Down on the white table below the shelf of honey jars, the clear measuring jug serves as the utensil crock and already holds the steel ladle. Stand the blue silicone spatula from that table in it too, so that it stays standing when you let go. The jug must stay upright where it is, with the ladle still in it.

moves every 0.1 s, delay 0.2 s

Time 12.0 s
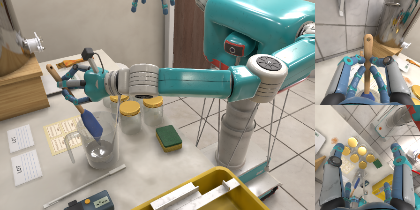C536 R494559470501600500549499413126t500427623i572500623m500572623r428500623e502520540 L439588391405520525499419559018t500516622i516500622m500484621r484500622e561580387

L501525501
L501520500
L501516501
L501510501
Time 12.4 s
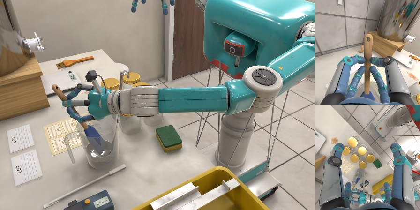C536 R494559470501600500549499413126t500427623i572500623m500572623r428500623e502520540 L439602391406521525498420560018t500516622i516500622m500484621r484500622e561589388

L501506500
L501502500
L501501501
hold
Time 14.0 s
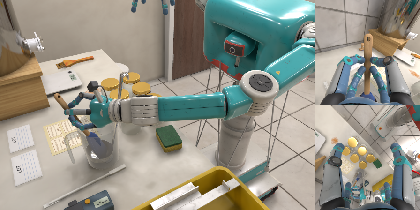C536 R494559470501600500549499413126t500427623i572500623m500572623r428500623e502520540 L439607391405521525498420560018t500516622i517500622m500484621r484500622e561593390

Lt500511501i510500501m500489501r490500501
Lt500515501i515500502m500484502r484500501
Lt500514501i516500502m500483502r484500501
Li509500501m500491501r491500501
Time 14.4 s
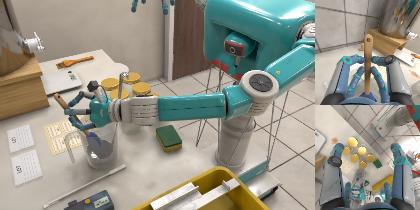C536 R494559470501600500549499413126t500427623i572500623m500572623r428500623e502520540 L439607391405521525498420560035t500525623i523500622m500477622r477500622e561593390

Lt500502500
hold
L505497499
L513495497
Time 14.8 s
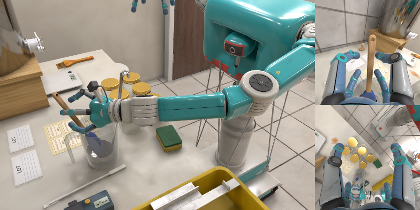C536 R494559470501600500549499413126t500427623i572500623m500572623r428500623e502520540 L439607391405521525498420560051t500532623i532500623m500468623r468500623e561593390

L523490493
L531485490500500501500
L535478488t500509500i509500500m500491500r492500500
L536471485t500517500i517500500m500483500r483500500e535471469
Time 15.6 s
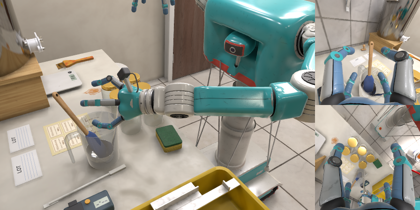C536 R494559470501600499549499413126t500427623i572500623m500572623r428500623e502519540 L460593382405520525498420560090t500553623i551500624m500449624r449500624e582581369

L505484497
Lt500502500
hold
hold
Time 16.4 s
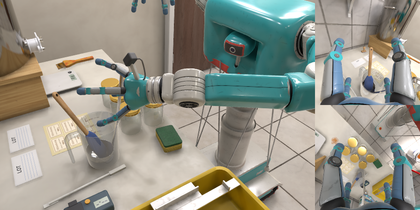C536 R494559470501600500549499413126t500427623i572500623m500572623r428500623e502520540 L463585379405520525498420560126t500573623i573500624m500428623r427500623e587574367

hold
hold
hold
hold
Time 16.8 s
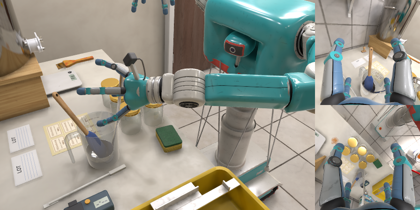C536 R494559470501600500549499413126t500427623i572500623m500572623r428500623e502520540 L463585379405520525498420560126t500572623i573500624m500428623r427500623e587574367

hold
hold
hold
hold
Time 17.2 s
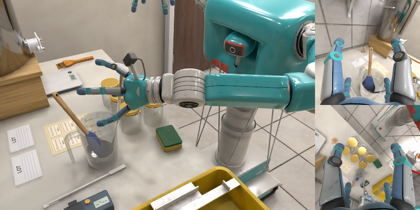C536 R494559470501600500549499413126t500427623i572500623m500572623r428500623e502520540 L463585379405520525498420560126t500572623i573500624m500428623r427500623e587574367

hold
hold
hold
hold
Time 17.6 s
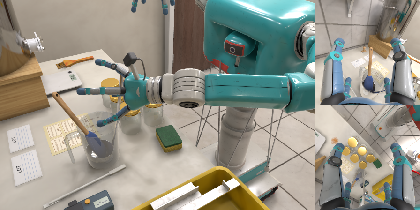C536 R494559470501600500549499413126t500427623i572500623m500572623r428500623e502520540 L463585379405520525498420560126t500572623i573500624m500428623r427500623e587574367

done
